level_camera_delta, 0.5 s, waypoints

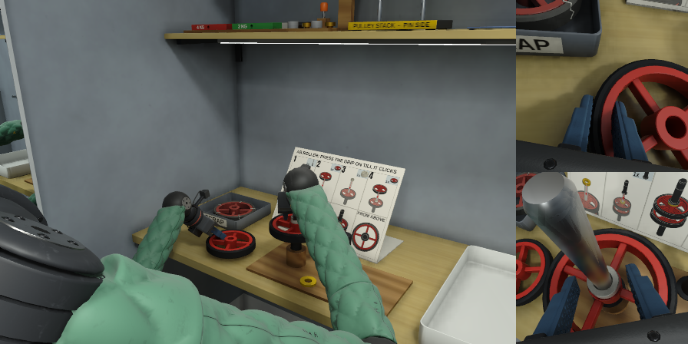R 103 513 1154, 2 71 71, 100 0 -2, 52. L -138 652 1322, 56 70 45, 62 0 -78, 21. Base. Camera 680, 0 31 95, 100 2 0

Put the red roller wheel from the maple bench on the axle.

R515479412501500501510 L525396489500514500479 B499500500
